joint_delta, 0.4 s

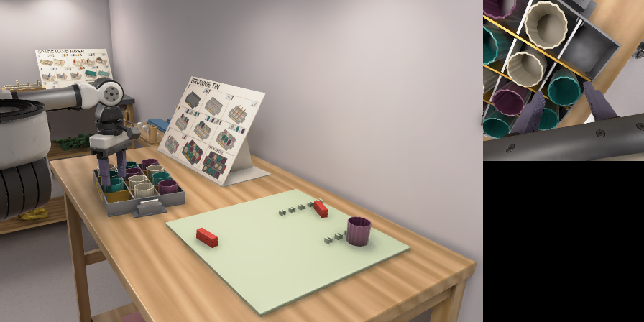R joints -111 94 85 111 85 93 52, 504 382 67, 0 0 -100, -79 -61 -1, 59. Torso joints 579. Base. Camera 218 -647 467, 53 79 -32, 84 -55 3

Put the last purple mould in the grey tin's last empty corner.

R572536465522451517399500
